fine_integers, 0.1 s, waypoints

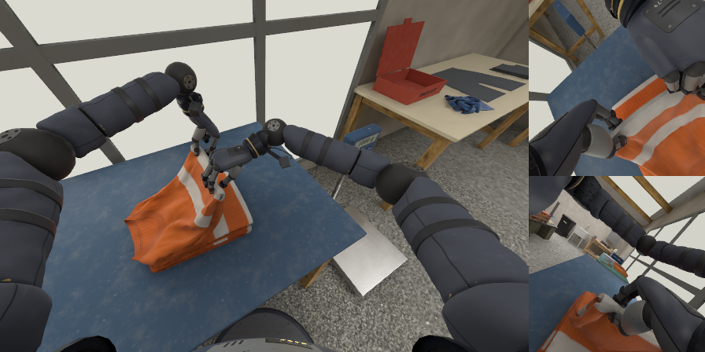R 448 134 1005, -25 47 -85, -39 75 53, 3, tips 16 39 123, 22 58 126, 5 56 125, -10 43 56, -22 42 51. L 595 209 1006, -24 47 -85, -39 76 53, 2, tips 19 -38 124, 26 -56 126, 9 -54 124, -10 -43 56, -22 -42 51. Base. Head 0 48. Camera 129 0 1409, 67 0 -74, 0 -100 0
44840,13367,100538,6858,-28155,-8095,303,1583,3889,12341,2223,5783,12563,500,5600,12544,-1020,4288,5581,-2201,4190,5086,59481,20928,100633,6848,-28221,-8035,233,1876,-3786,12432,2603,-5643,12588,881,-5395,12435,-1007,-4289,5574,-2182,-4160,5073,0,0,0,-16,8390

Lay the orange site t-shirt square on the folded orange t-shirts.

46329,10618,96141,6865,-28109,-8191,0,1920,6946,10833,1990,3979,11812,488,4080,11703,-1036,4310,5550,-2134,4081,5198,60998,18223,96161,6768,-27832,-8884,0,1977,-7152,10760,2046,-3911,11844,531,-3928,11653,-1058,-4240,5632,-2140,-4161,5070,2,0,2,-114,8435
